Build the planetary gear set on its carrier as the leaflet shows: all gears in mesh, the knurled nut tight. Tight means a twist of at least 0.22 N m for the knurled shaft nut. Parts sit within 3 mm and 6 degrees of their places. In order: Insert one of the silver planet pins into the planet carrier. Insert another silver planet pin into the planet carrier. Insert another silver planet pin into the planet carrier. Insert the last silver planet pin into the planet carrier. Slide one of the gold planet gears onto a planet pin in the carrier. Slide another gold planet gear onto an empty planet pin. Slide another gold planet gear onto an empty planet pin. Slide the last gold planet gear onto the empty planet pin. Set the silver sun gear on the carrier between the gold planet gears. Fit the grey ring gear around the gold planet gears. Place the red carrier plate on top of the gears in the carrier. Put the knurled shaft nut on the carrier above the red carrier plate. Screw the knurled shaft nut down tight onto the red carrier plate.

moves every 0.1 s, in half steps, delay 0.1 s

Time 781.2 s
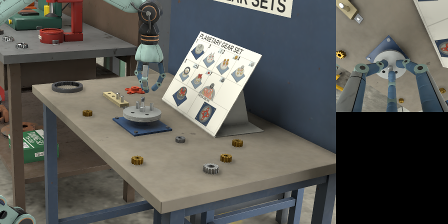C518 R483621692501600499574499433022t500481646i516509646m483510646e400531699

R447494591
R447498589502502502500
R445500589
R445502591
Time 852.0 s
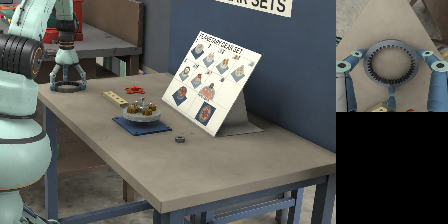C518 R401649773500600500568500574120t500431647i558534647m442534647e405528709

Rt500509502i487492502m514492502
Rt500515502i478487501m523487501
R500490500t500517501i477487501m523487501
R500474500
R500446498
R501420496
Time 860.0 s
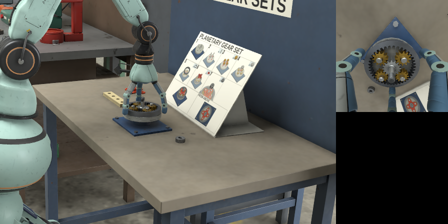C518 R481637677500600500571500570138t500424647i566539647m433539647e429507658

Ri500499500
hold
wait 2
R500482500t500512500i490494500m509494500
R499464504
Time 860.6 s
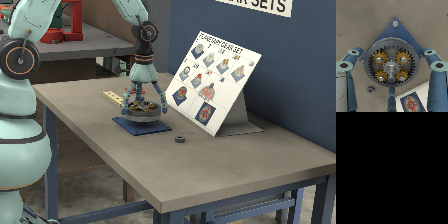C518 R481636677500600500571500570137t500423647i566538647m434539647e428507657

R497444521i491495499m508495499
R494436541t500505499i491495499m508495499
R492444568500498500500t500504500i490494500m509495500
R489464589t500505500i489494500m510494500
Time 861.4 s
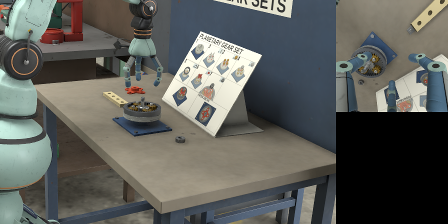C518 R478620705500600500570500571084t500445647i540523647m458524647e423506664

R487502603t500508500i490494500m510494500
R487500605502498500500t500510500i490494500m511494500
R487500605t500512500i496497500m510495500
R487502603502498502500t500512500i496497500m505497500
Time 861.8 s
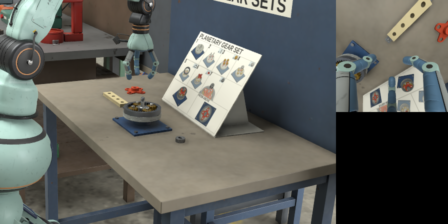C518 R475620725501600499570500572062t500454647i530517647m468518647e426510671

R487502603t500513500i497498500m503498500
R489500605502498500500t500502499i495498499m504497499
R489502605t500506498i489494497m510494497
R487506603500498500500t500503499i498499499m503498499
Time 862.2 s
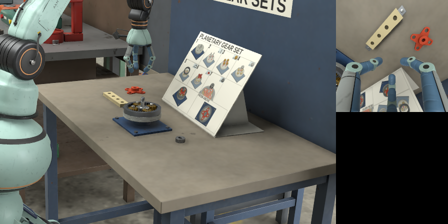C518 R473620750500600500568500573044t500466646i525514646m476514646e430520688

R487516601t500510498i493496497m507496497
R488528595502498500500t500502501i505503502m495503502
R491548574m495503502
R494562552
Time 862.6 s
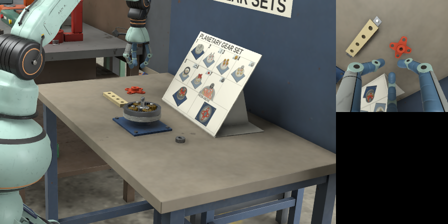C518 R470625771500600499568501574034t500473646i521512645m479512645e432533702

R498558527
R499542508
R500522500
hold
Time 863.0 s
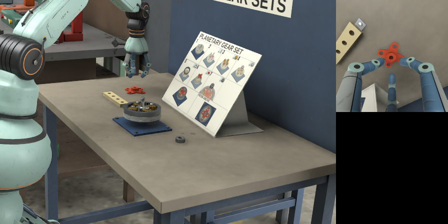C518 R469635776500600499568500574041t500472646i525514647m475514647e433539706

hold
hold
R500514498
R500530498
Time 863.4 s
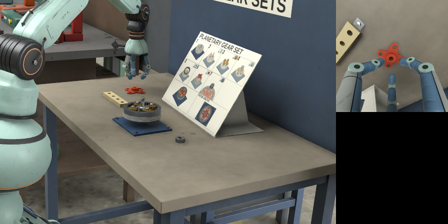C518 R469637776500600500568500574041t500472646i525514647m475514647e433539706

R500540498
R500542498
R500538498
R500528498
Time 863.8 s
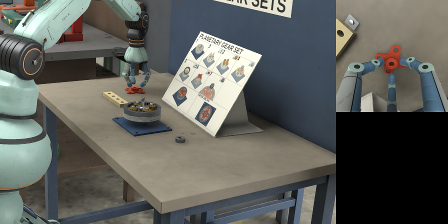C518 R469646776500600500568500574041t500472646i525514647m475514647e434542708

R500514500
R500504500
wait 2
Rt500505500i495497500m505497500
hold
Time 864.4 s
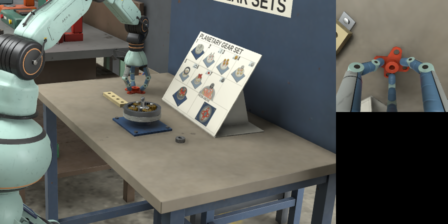C518 R469648776500600500568500574041t500472647i525514647m475514647e434543708

Rt500505500i495497500m505497500
Rt500505500i495497500m505497500
Rt500505500i495497500m505497500
Rt500501500i498499499m502499499
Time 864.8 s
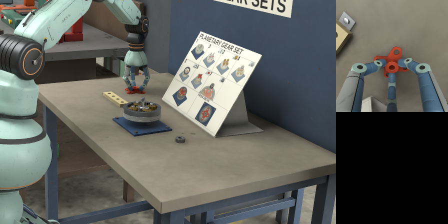C518 R469647776500600500568500574028t500478647i519511648m481511648e434543708

Rt500504498i493496496m507496496
Rt500509495i488493493m513493493
R500498500t500511495i485492492m515492492
R500482500i486492493
R500460500
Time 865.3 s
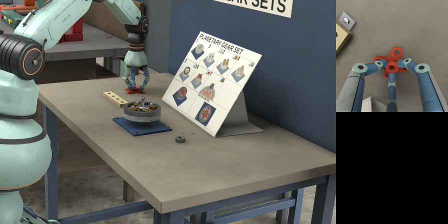C518 R469647776500600500568500574026t500479646i519511646m482510646e434542708

R500432498
R501412492
R504404473500504500500
R507410452500508500500
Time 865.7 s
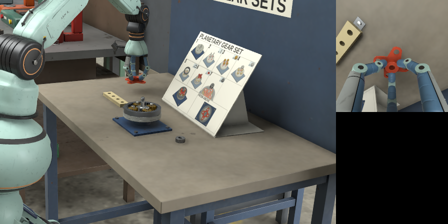C518 R469632774500600500568500574026t500479646i519510646m482510646e432533702

R509430428500510502500
R511452409500514502500
R513474399500516500500
R514488393498516500500
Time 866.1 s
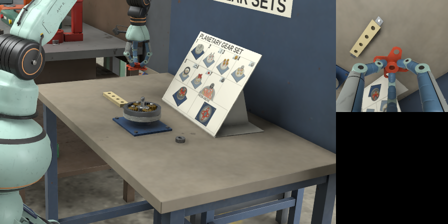C518 R471619761500600501573499568026t500479646i519510646m482510646e430523691

R514496391498516500500
R512498393498516500500
R512498393498516500500
R514498393498516500500
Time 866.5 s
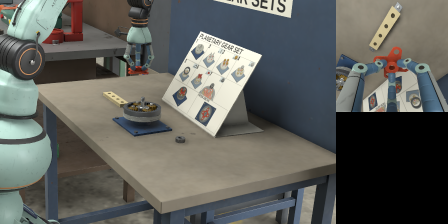C518 R474618734500600501582499558026t500479646i519510646m482510646e426511673

R514500395498516500500
R512500393498518500500
R512498393498518500500
R513498395498516500500
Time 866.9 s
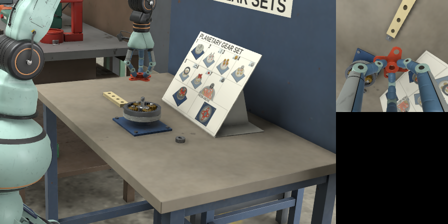C518 R477618711500600501588499547026t500479646i519510646m482510646e422505663

R514498393498516500500
R514500395498516500500
R513502399498516500500
R511504409498514500500
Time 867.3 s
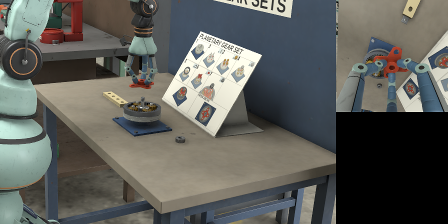C518 R480618688500600501593500536026t500479646i519510646m482510646e418502655

R507512438
R505516469498504498500
R504512489
hold
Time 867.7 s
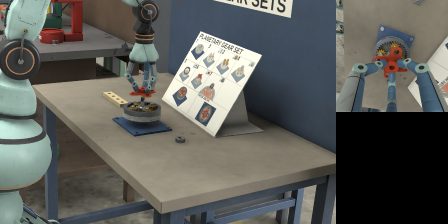C518 R481621676500600501595499530026t500479646i519510646m482510646e419502654

hold
Ri486494494m513492494
R498500500
R498506500
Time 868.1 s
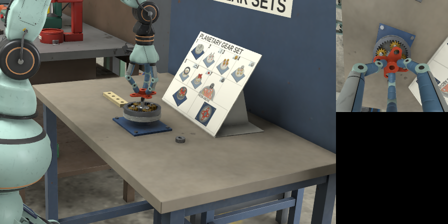C518 R481621676501600500595499530026t500479646i518511646m481510646e419502654

R500512502500502502500
R500516502
R500520500
R498520500
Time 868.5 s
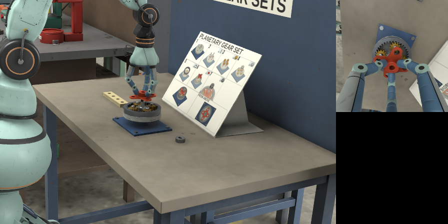C518 R481624677500600500596500529026t500479646i518511646m481510647e421503655

R500518500i487492494m515493493
R500512500
hold
hold
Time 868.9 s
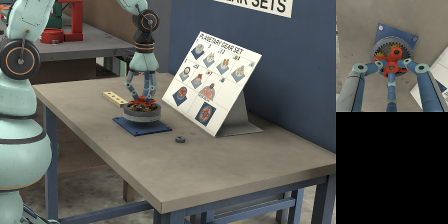C518 R481628677500600500596500529026t500479646i518511646m481510647e423504655

hold
R500504500
R500512500
R500516500
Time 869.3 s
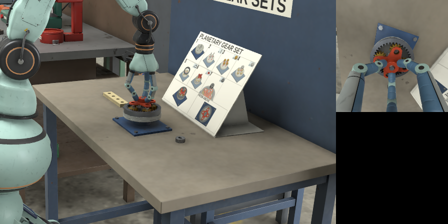C518 R481629676500600500596500529026t500479646i518511646m481510647e424505656

R500516500
R500510500
hold
hold
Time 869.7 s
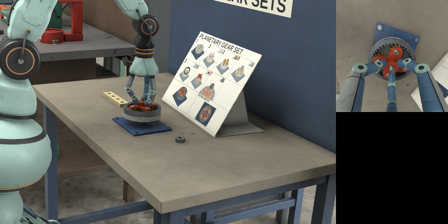C518 R481631676500600500596500529027t500478646i519511647m481510647e425505656

Rt500505498i493496497m507496497
R500498500t500499500i499500500m501500500
Rt500498500i502501500m498501500
R500496500t500496500i503502500m497502500
R500484500t500495500i505503500m495503500
R502470498500498500500m496503500
R510460488500492500500t500498500
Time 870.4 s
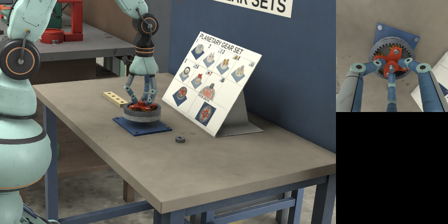C518 R481629676500600500596500530036t500473646i523513647m477513647e423504655

R523456476500484500500
R537468464500476500500
R546484457498468500500
R549496452498466500500
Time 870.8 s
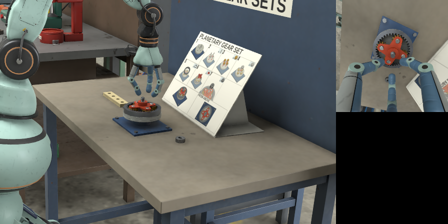C518 R486621672500600501592500540040t500472646i525514647m476514647e422503653

R549498452500466500500
R549498452500466500500
R549502452498466500500
R549506452498466498500
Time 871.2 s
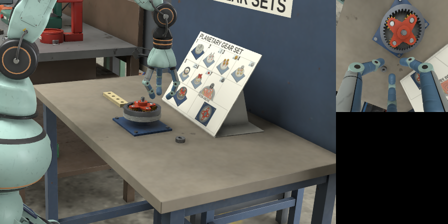C518 R498620660499600501576500565040t500472646i525514647m475514647e431507651

R549510452500464498500
R549518452500464500500
R547532452498468500500
R541552462498474498500
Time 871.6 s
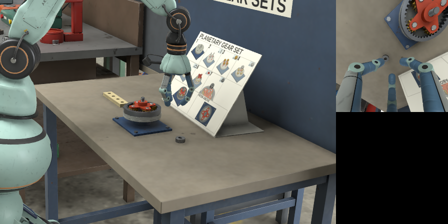C518 R508623651499600501559500581040t500472646i525514647m475514647e437510649

R528564473500480498500
R514556486500490498500
R503540495
R500520500
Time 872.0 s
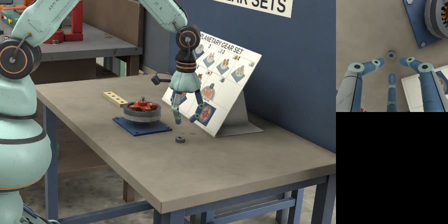C518 R514636644499600500546500589040t500472646i525514647m475514647e448517647

hold
hold
hold
R496516501
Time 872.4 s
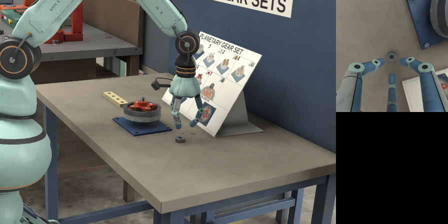C518 R514637645500600500546500589040t500472646i525514647m475514647e449518647

R492532501
R492542499
R496544499
R498538500
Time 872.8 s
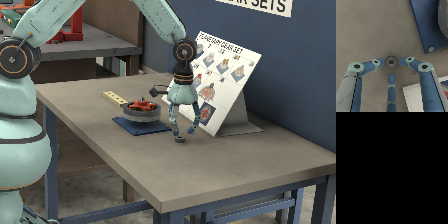C518 R513645644500600500546500589040t500472646i525514647m475514647e452521648

R500528500
R500516500
hold
hold
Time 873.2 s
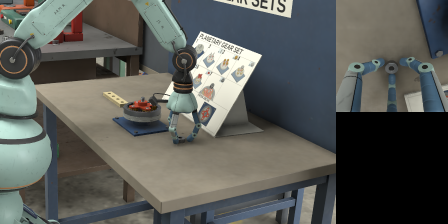C518 R513649644500600500546500589040t500472646i525514647m475514647e455523648

Rt500505501i495497500m505497500
Rt500505500
Rt500505500i495497500m505497500
Rt500506500i495497500m505497500
Rt500505500i495497500m505497500
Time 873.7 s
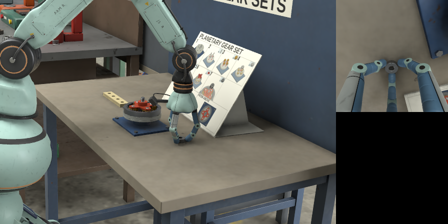C518 R513649644500600500546500589028t500478647i519511647m480511647e454523648

Rt500500499i495497500m501499500
Rt500503498i496498498m504497498
Rt500508497i491495495m510494495
Rt500511496i490494494m512493494
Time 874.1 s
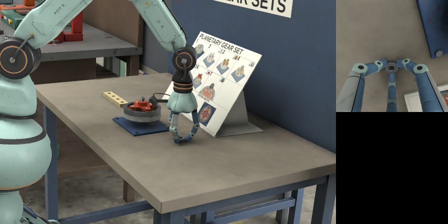C518 R513649644500600500546500589026t500479647i517510647m481511647e454523648

hold
R500496500t500509497
R500482500
R500462500
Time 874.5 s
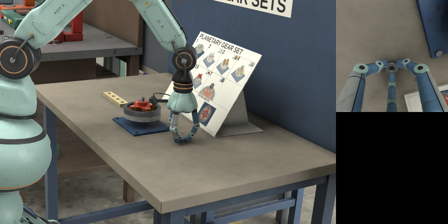C518 R513648644500600500546500589025t500480647i517510647m482511647e454522648

R498434502500496500500
R497414505500492500500
R489412510500482500500
R484422515500472500500t500510495i488493494m513492493
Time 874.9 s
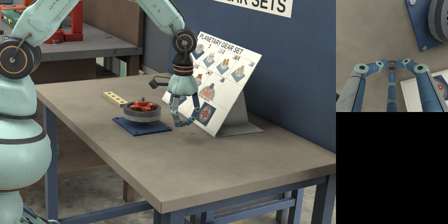C518 R512631646500600500539500592025t500480647i517510647m482511647e444514648

R483440519500466502500t500512495i487493494m515491493
R483460519500464502500i486492493m515491492
R483474519500462500500
R481480519500462500500
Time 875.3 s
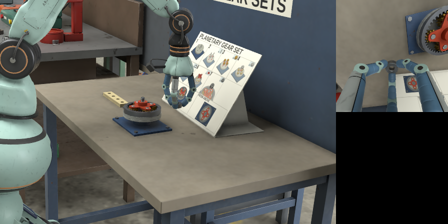C518 R508621650500600500513500599024t500480647i517510647m482511647e436509649

R481484521500464502500
R483488521500464502500
R481492519500464500500
R481494519500464500500
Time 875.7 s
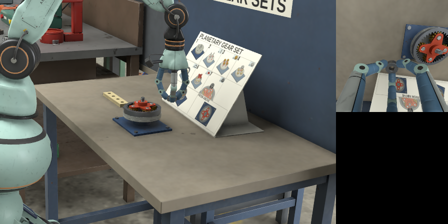C518 R504619654500600500486500599024t500480647i517510647m482511647e432507650

R481494519500464500500
R481496519500462500500
R481498519500462500500
R481500519500464502500
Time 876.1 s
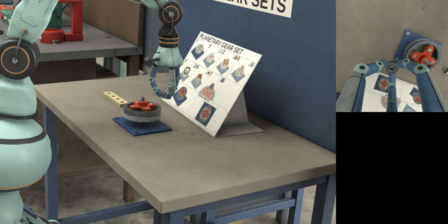C518 R499618658500600500458500591024t500480647i517510647m482511647e428506651

R481500519500464502500
R483500521500464500500
R483498519500464500500
R481500519500464500500
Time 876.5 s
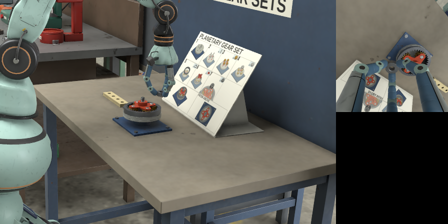C518 R495618662500600500435500576024t500480647i517510647m482511647e426505652

R481500519500464500500
R481500519500464500500
R481500521502462500500
R481500521502462500500
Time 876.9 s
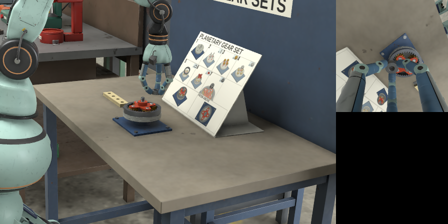C518 R491618667500600500416500555024t500480647i517510647m482511647e423504652

R481500519500464500500
R481500519500464502500
R483500519500464502500
R481502519500464500500
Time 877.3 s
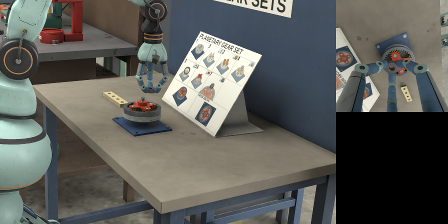C518 R487618671500600500404500530024t500480647i517510647m482511647e421503653

R481504519500464500500
R481504519500464500500
R483504519500466500500
R484508517500468500500
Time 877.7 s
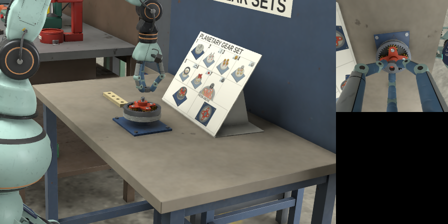C518 R483619675500600500400500503024t500480647i517510647m482511647e419502653

R490516512500478500500
R495520505502490500500
R498514502502496500500m514490493
hold
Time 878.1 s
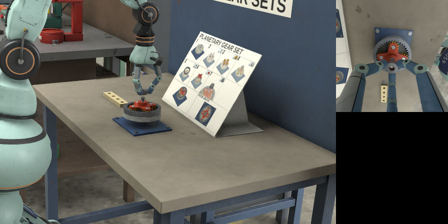C518 R481622677500600500400500492024t500480647i517510647m482511647e420503654

hold
hold
R500504498
R497510496498500500500
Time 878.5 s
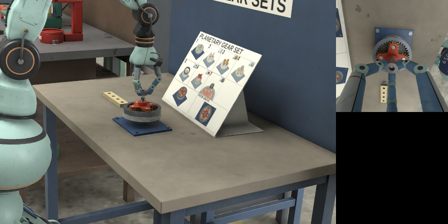C518 R481623677500600500400500492024t500480647i517510647m482510647e420503654

R498512498
R500512500
R500514500
R500514500
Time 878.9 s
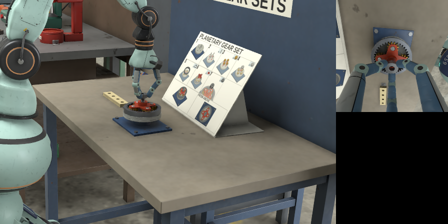C518 R481626676500600500400500492024t500480647i517510647m482510647e422504655

R500510500
hold
hold
R500502500500512502500
R500502500500528502500
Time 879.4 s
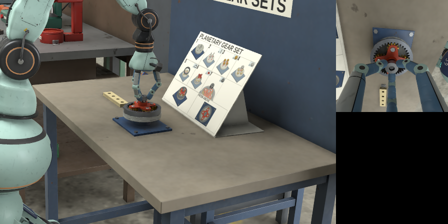C518 R481627676500600500400500493024t500480647i517509647m482510647e422504655

R498502500500560500500
R498502500500592500500
R500504500500606500500
R500504500500608500500
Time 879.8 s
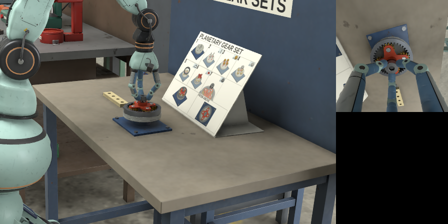C518 R481627676500600500410500544024t500480647i517509647m482510647e422504655

R500502500500608500500
R500502500500610500500
R500502500500610500500
R500502500502610502500
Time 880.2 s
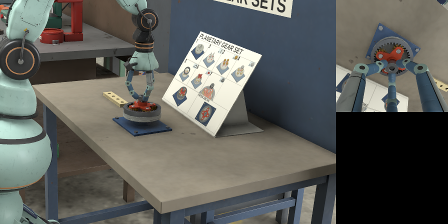C518 R481627676500600500470500595024t500480647i517509647m482511647e422504655

R500502500502608502500
R500502500500610500500
R500502500500610500500
R500502500500608500500
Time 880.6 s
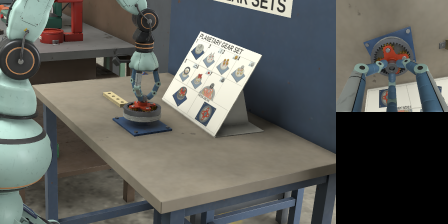C518 R481627676500600500549500587024t500480647i517509647m482511647e422504655

R500502498500608500500
R500502498500610500500
R500502498502610500500
R500502498502608500500
